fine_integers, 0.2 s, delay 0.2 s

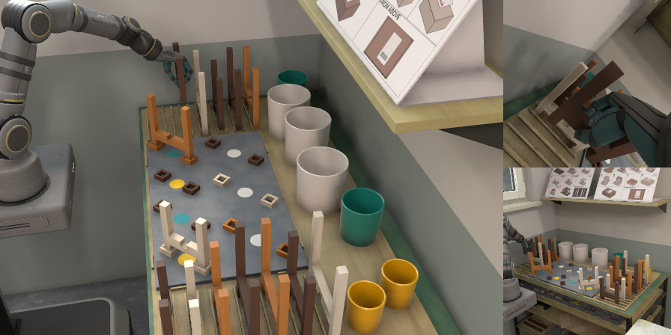R 498 321 157, 15 0 -99, 99 1 15, 12, tips 12 27 104, 19 52 106, 5 52 105. Base. Camera 410 -1181 929, 16 79 -59, 98 -20 -1
49786,32095,15677,21310,21535,1662,1170,1236,2734,10445,1942,5155,10556,515,5172,10507,0,0,0

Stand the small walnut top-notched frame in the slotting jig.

50602,25130,24190,19587,23352,1554,0,1454,4647,9740,1808,4186,10242,439,4307,10135,-3,-6,-1
